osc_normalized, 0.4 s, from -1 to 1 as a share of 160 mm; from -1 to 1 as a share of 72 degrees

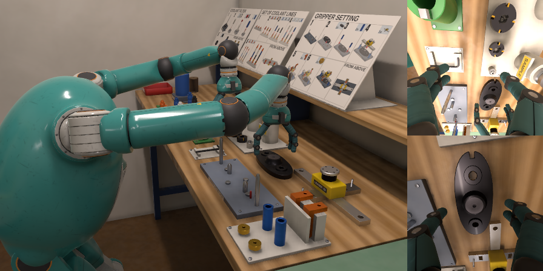R 624 -111 961, 1 0 -100, 100 -8 1, 105, tips 0 -61 146, 12 61 147, -12 61 147. L 549 85 1017, 0 -12 -99, 100 -1 0, 93, tips 0 56 146, 12 -55 147, -12 -55 147. Base. Camera 72 -1077 1417, 29 89 -35, 95 -31 -1

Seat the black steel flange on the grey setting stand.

[-0.001, -0.006, -0.233, -0.004, 0.000, -0.004, -0.52, 0.000, 0.000, 0.000, 0.000, -0.019, 0.000, 0.000, -0.019, 0.000, 0.000, 0.000, 0.000, 0.000, 0.000, 0.000, -0.48, 0.000, 0.000, 0.000, 0.000, 0.000, 0.000, 0.000, 0.000, 0.000, 0.000, 0.000, 0.000]
